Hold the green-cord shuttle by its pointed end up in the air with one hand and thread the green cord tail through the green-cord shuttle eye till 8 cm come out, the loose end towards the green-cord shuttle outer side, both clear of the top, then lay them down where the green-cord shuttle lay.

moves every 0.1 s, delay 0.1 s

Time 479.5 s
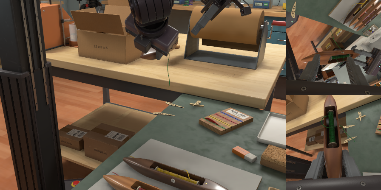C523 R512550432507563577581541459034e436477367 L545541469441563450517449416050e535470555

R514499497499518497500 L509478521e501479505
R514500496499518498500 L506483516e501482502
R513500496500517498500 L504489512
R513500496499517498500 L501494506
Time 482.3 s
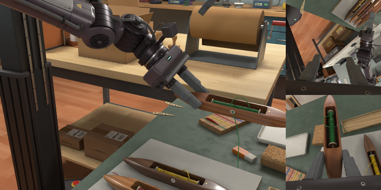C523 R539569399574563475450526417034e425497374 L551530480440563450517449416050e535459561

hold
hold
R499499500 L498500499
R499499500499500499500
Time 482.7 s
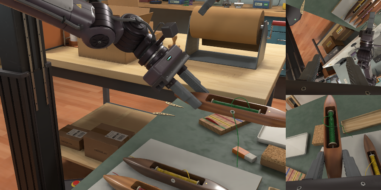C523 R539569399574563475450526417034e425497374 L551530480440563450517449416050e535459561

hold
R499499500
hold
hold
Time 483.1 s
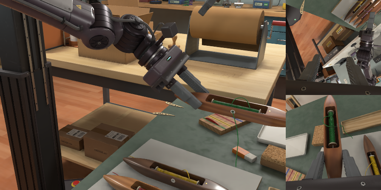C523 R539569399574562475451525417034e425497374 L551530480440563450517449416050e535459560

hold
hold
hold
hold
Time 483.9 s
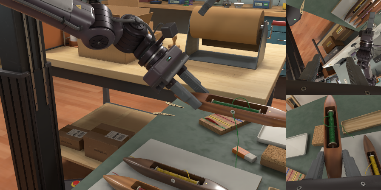C523 R539569399574562475450525417034e425497374 L551530480440563450517449416050e535459561

R492529501494500502500
R490534502493500503500
R485536505493500504500
R482533507493500504500
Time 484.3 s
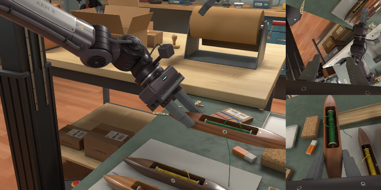C523 R535583399571563469449516415034e427502378 L551530480440563450517449416050e535459561

R480528510493500503500
R479523511494500503500
R480521511495500503500
R483519509495500502500
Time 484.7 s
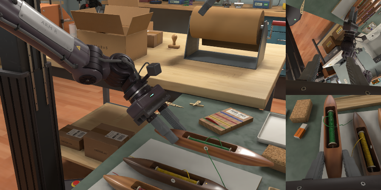C523 R527596403567564463449505414034e430507383 L551530480440563450517449416050e535459561

R487517507497500501500
R491516505498500501500
R494515503
R496512502
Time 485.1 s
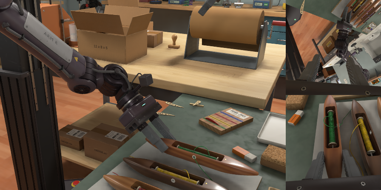C523 R522604406566564461449500414034e431512387 L551530480440563450517449416050e535459560

R497508501
R498506500
R498503501
hold
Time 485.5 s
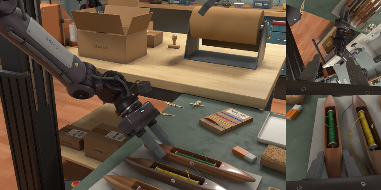C523 R521607406566564461449500414034e432514390 L551530480440563450517449416050e535459560

hold
hold
R499500500500500500520
hold
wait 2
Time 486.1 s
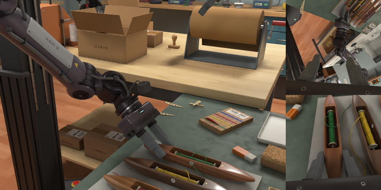C523 R521608406566564461449500414041e432514390 L551530480440563450517449416050e535459560

hold
hold
R499497501
R496490503
R492482504
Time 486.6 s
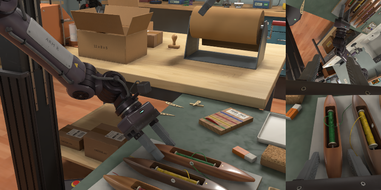C523 R521607406566564461449500414054e432514390 L551530480440563450517449416050e535459560

R488474506
R486467507
R485463508500500500500
R485463509
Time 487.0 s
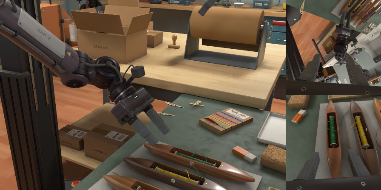C523 R517597409566564461449500414054e428509385 L551530480440563450517449416050e535459560

R487468508
R489473506
R492479504
R494486503
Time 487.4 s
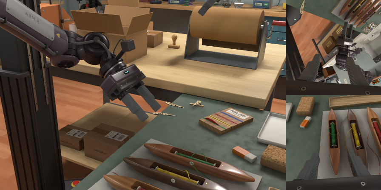C523 R511583412566564461449500414054e426504380 L551530480440563450517449416050e535459560

R496493502
hold
hold
hold
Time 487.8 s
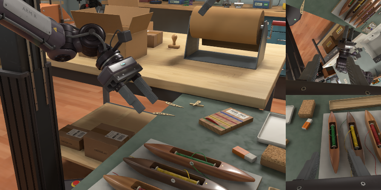C523 R510579413566564461449500414054e425504379 L551530480440563450517449416050e535459560

hold
hold
hold
hold
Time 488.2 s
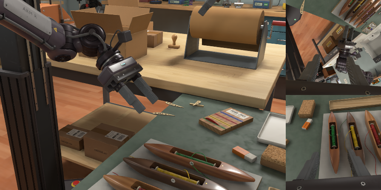C523 R510579413566564461449500414054e426504379 L551530480440563450517449416050e535459560

hold
hold
hold
hold
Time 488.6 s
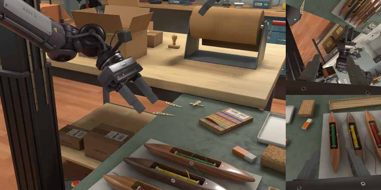C523 R510579413566564461449500414054e426504379 L551530480440563450517449416050e535459560

done
